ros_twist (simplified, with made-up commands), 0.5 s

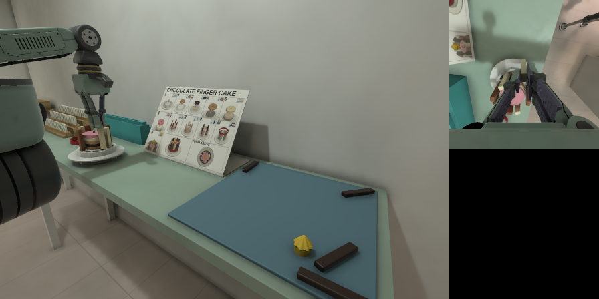R 614 299 158, 0 0 -100, -100 9 0, 11. Base. Camera 129 -324 295, 89 33 -32, 35 -94 2

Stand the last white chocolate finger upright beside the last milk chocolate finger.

twist: {linear: {x: -0.037, y: 0.123, z: -0.002}, angular: {x: 0.01, y: -0.01, z: 0.65}}
gripper: {position: 0.009}
cmd_vel: {linear: {x: 0.000, y: 0.000}, angular: {z: 0.000}}
